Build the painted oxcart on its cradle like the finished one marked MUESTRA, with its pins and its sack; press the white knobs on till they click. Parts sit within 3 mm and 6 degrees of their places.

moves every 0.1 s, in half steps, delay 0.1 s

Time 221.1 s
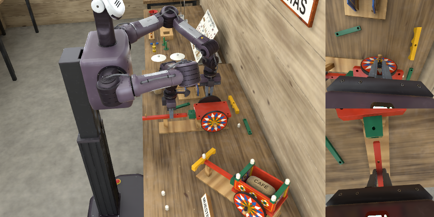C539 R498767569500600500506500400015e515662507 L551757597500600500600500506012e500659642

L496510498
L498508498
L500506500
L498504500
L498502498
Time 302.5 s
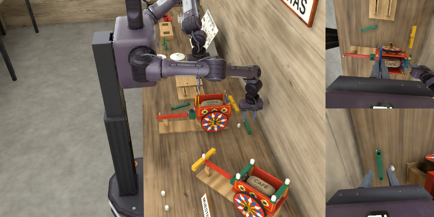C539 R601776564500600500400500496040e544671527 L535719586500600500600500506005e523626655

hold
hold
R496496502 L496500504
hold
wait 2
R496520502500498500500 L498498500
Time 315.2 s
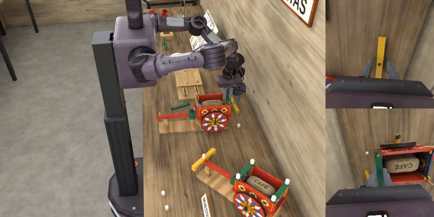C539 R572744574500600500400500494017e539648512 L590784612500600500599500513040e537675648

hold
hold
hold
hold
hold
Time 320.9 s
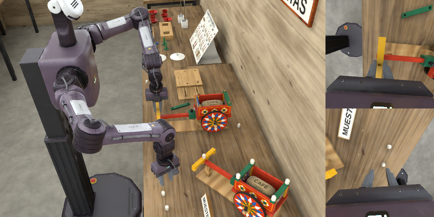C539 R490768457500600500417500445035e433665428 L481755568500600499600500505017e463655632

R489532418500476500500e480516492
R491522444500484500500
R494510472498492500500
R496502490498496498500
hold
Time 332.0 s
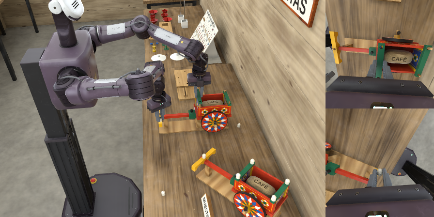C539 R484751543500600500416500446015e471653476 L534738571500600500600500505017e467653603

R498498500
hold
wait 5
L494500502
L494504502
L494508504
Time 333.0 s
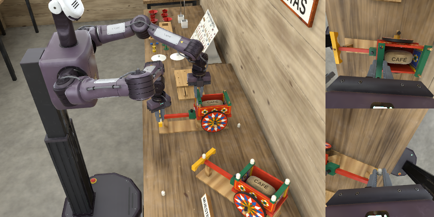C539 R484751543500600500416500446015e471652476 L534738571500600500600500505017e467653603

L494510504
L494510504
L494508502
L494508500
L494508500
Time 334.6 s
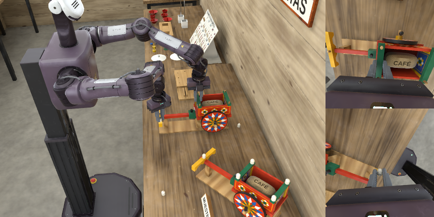C539 R484751543500600500416500446015e471652476 L534745572500600500600500506017e467657603

hold
L494498502
L494482502
R498498502 L494460504
R496498520 L496456536500502498500
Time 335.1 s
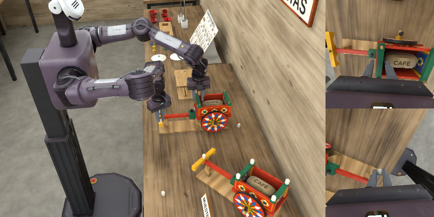C539 R484751543500600500416500446015e471652476 L534743572500600500600500506032e467656603

R493496546 L495466576500504500500
R493494584 L493480610500506500500
R493492612500498500500 L489492626500508500500
R491498602e507506594 L482498630500508500500
R491508568e501506568 L475500626500508502503
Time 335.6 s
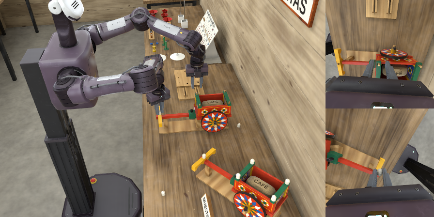C539 R483750562500600500417500445015e474654496 L533736597501600500600499501032e463649626

R496510532 L461498618500508502500
R498508506 L453496609500508500500e457484586
R498504496 L443498605500508500500
L433498605502508500500
L423504603500508500500
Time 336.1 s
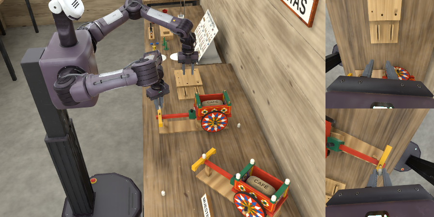C539 R483752569500600500416500445015e474655501 L521736629500600500600500493035e449645652

L417510597500508500500
L413518589500508502500e429510567
L411524581502508502500e427512559
L411532575502508500500e425532557
L409540573500508500500e419548555
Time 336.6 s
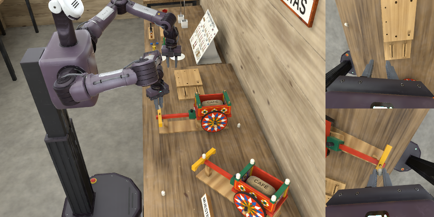C539 R483752569500600500417500445015e474655501 L498741654500600500599500485035e426649672

L409552569500508500500e417556547
L413560563500508500500e422564537
L415570559500508502500e428562527
L419576555500506500500e434552517
L423578551502506500500e440540509
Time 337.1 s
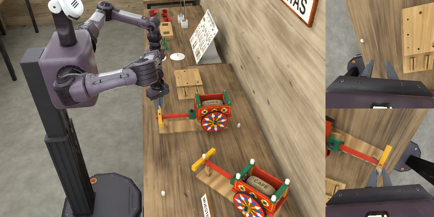C539 R483752569500600500416500445015e474655500 L476756671500600500598500478035e407663681

L425574549502508500500
L438560541500506500500
L452544529500504500500
L472524518
L486510508
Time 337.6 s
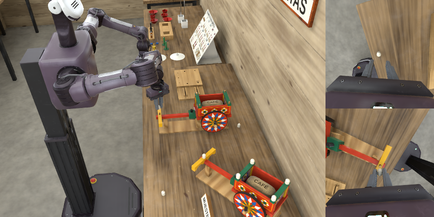C539 R483752569500600500416500445015e474655500 L458774683500600500596500472035e393670683

L494502500
L498500498
hold
hold
hold
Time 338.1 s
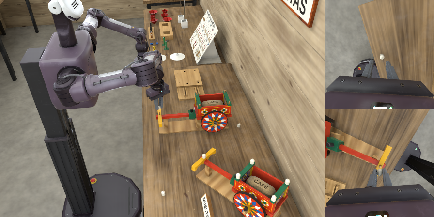C539 R483752569500600500416500445015e474655500 L457776685500600500596500472035e392671683

hold
L498496496
R498498496 L500496494
R498498494 L502496494
L500496496
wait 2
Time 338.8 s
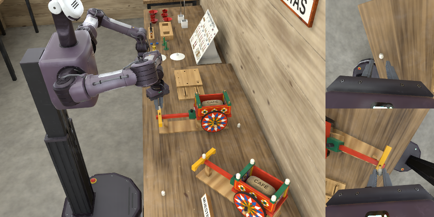C539 R483752569500600500416500445015e474655500 L457775684500600500596500472035e392671683

hold
hold
R498500498
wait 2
R498506496
R498514494
R498520494
R498522496
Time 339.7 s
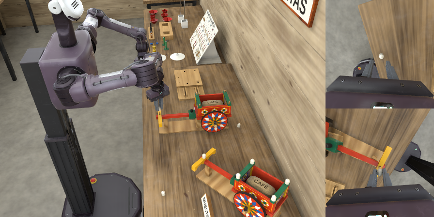C539 R483755568500600500416500445015e474657500 L457775684500600500596500472035e392671683

R498518498
R498512498
R498508498
R498508498
R498506498
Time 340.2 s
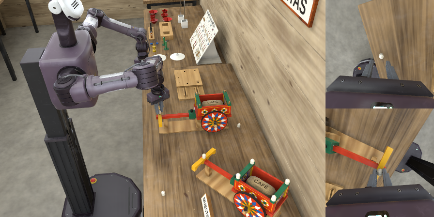C539 R483759568500600500416500445015e474659501 L457775684500600500596500472035e392671683

R498504496
R498502496
hold
hold
R498502498
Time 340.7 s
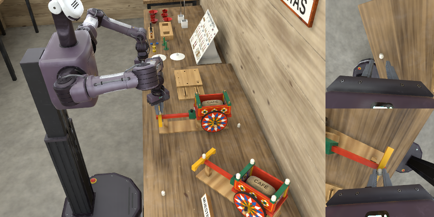C539 R483760568500600500416500445015e474660501 L457775684500600500596500472035e392671683

R498508498
R498510498
R498510498
R498512498
R498510496
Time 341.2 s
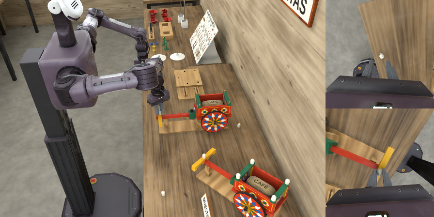C539 R483761568500600500417500445015e475661501 L457775684500600500596500472035e392671683

R498504496
R498500496
hold
hold
hold
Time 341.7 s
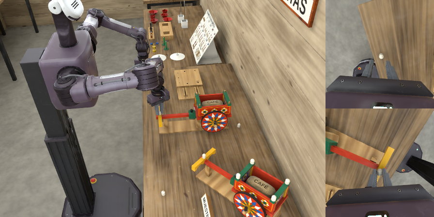C539 R483761568500600500417500445015e475660501 L457776684500600500596500472035e392671683

R498500498 L504516504500502498500
L510536508500504498500
L508546506
L504544502e538502494
L500528498500500500500e526508496
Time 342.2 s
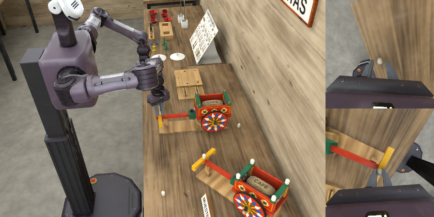C539 R483761568500600500417500445015e475660501 L459784686500600500596500470035e398670683

R498500498500498500515 L498512496500500500465e514508496
L498502498
R498500498500500500500
hold
hold
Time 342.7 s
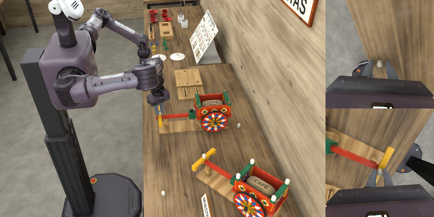C539 R483761568500600500417500444026e474661501 L459787686500600500596500470032e400671682

hold
hold
hold
R498496498 L498496496
R498478498 L500480490
R498460492 L504464476
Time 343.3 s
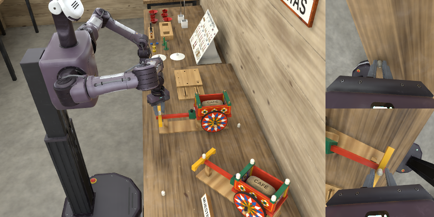C539 R483760568500600500417500444030e474661501 L459786685500600500596500470015e400671682

R496454458500498500500e496464464 L515454440500502500500
R497456420e495466426 L525452406500504500500
R501466394500496500500e489474404 L533452388500504500500e536498496
R501476382500494500504e479478396 L533454384500504500500
R499482382e471482396 L529456388500504502500
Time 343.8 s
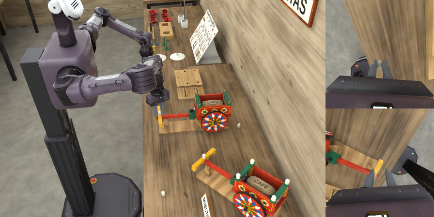C539 R483749547500600500419500442030e471652479 L467773661500600500595500468015e404670682

R497486384500496500500e463486400 L531452392500504500500
R497492384500494500500 L531454390500504500500
R497496382 L531454390500504500500
R499498380498496502500 L531454388500504500500
R499500380498494500500 L531454386500504500500e588478459
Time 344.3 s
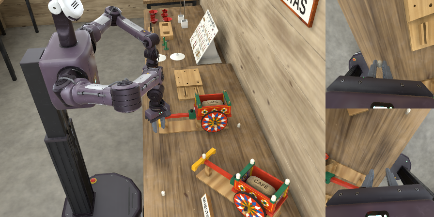C539 R484747515500600500421500439034e458650451 L476761631501600500593499464015e424667676

R499508380500494500500 L531454388500504500500e595462443
R499518382500496500500 L531454390500504500500e593446431
R497530386498496500500 L531454390e585438421
R499540392498496500500 L531454390500504500500e577448415
R499554400500496500500 L531454392e567448407
